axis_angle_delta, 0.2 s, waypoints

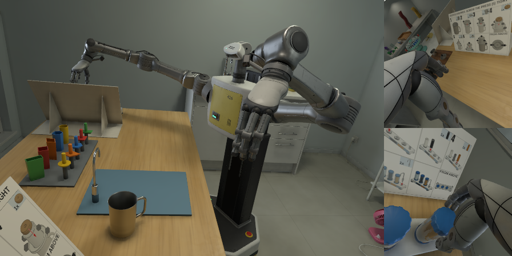R 654 -699 178, 0 0 -100, 88 47 0, 67, tips 12 9 134, 25 92 136, 7 92 136, -11 43 71. L 609 570 366, 0 0 -100, -91 -42 0, 104, tips 9 10 133, 25 -112 135, 6 -113 135, -11 -113 131. Base. Camera 1035 898 601, -57 -72 -39, -81 58 10

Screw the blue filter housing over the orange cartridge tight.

right position: 0.0 0.3 -0.1; rotation: 0.11 0.99 0.04 0.1; gripper: 6.7; thumb: 0.0 -0.1 0.0; middle: 0.0 0.1 0.0; ring: 0.0 0.0 0.0
left position: 0.0 0.0 0.0
base: 0.0 0.0 0.0
